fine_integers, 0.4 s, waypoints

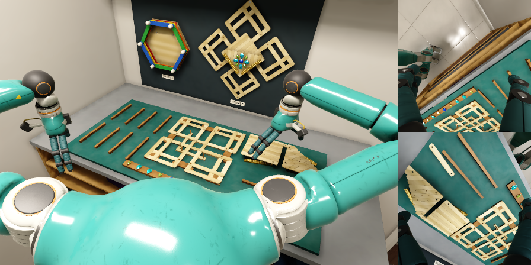R 390 -343 987, 1 2 -100, -40 92 1, 126, tips 0 -100 127, 12 101 130, -12 101 130. L 392 338 983, 1 0 -100, 94 33 1, 126, tips 0 88 138, 12 -86 139, -12 -87 139. Base. Camera -207 -51 1507, 80 -4 -60, -4 -100 2
39004,-34267,98727,-6412,30607,210,12610,0,-10011,12734,1152,10054,13039,-1151,10054,13039,39207,33763,98295,18082,25596,172,12610,0,8799,13791,1151,-8639,13898,-1152,-8674,13877,0,0,0

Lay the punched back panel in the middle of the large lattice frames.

43272,-34692,96707,-8811,29987,200,12610,0,-8913,13659,1152,8824,13790,-1151,8824,13790,39293,33726,98260,18083,25597,171,12610,0,8821,13779,1151,-8533,13937,-1151,-8653,13878,6,16,-1
